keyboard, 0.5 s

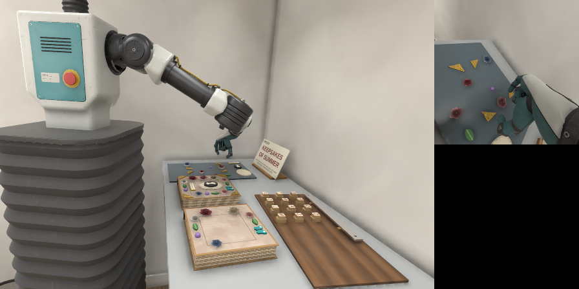R 44 314 1102, 0 100 -1, -62 0 78, 38, tips 15 10 114, 15 83 115, 6 44 74, -10 40 66, -22 39 60. Base. Camera 398, 1 23 97, 100 -5 0

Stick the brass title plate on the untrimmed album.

> d27 f4 w41 e26
